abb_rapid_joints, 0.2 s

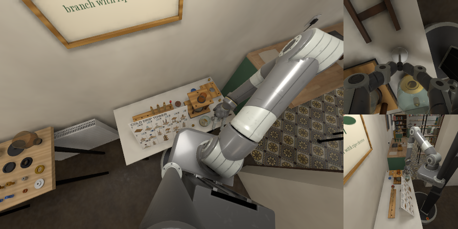R joints 21 51 8 128 -80 7 -134, 425 -85 88, 0 0 -100, -97 -24 0, 8, tips 0 -19 175, 30 115 165, 0 13 178, -30 108 170. Torso joints 893. Base. Head 17 69. Camera -5 173 996, 35 10 -93, 29 -96 0
MoveAbsJ [21.0,50.7,7.8,128.1,-79.5,7.2,-134.1], vmax, fine, tool0;
g_MoveTo 8.4;
Set_thumb [0.0,-18.6,175.3];
Set_index [30.3,115.5,164.6];
Set_middle [0.0,13.1,177.6];
Set_ring [-30.3,108.4,169.9];
Set_torso [893.5];
Set_base [0.0,0.0,0.0];
Set_head [16.6,68.7];

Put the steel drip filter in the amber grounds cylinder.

MoveAbsJ [29.1,46.2,16.6,130.5,-73.9,14.8,-143.9], vmax, fine, tool0;
g_MoveTo 0.0;
Set_thumb [0.0,-10.0,172.5];
Set_index [30.3,107.6,170.1];
Set_middle [0.0,0.0,171.9];
Set_ring [-30.3,109.6,169.3];
Set_head [16.5,68.7];
